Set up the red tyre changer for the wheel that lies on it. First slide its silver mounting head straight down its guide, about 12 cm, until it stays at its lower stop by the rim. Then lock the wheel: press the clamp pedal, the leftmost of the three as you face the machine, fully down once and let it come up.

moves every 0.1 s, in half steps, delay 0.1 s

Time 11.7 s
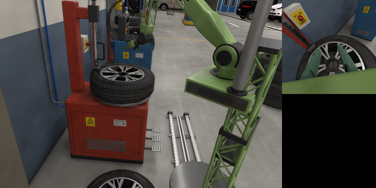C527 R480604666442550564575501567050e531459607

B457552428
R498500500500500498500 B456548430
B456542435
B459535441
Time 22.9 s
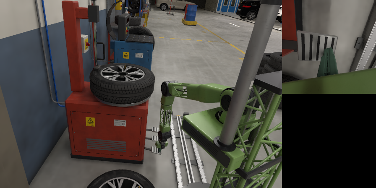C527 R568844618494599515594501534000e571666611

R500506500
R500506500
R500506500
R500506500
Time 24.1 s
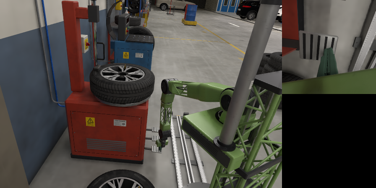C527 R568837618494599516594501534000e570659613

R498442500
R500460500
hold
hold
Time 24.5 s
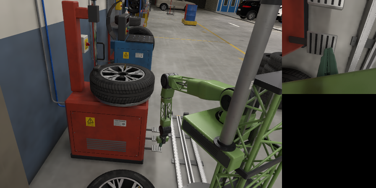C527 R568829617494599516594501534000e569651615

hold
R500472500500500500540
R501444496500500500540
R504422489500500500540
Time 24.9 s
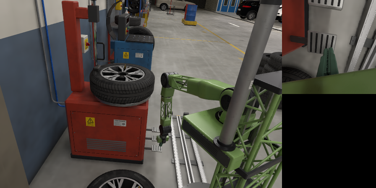C527 R568823617494598516594501534012e569645617

R508420479500500500540
R511416473500500500540
R512420470500500500540
R512430470500500500540
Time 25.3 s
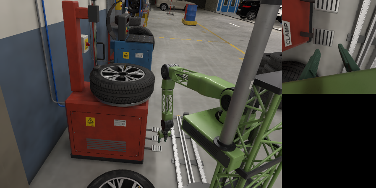C527 R570807613493598516594501534061e568633619

R509442471498500500535
R508454475
R508464479
R506482487
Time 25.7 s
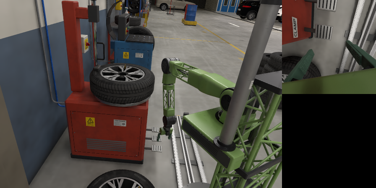C527 R572794606493599516594501534103e567619620

hold
R500500500
hold
hold
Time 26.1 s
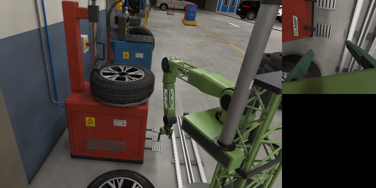C527 R572794606493599516594501534103e568619620

hold
hold
hold
hold
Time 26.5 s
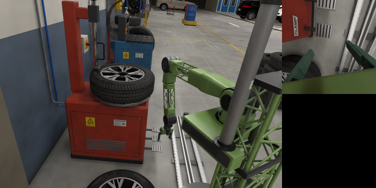C527 R572794606494599516594501534103e568619620

hold
hold
hold
hold
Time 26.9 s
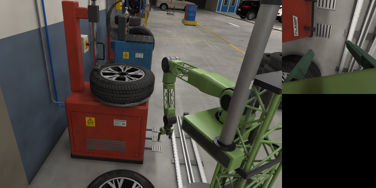C527 R572794606494599516594501534103e568619620

hold
hold
hold
hold
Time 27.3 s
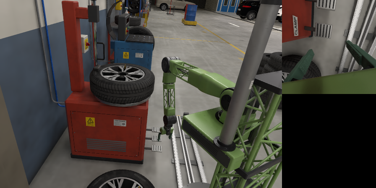C527 R572794606494599516594501534103e568619620

done
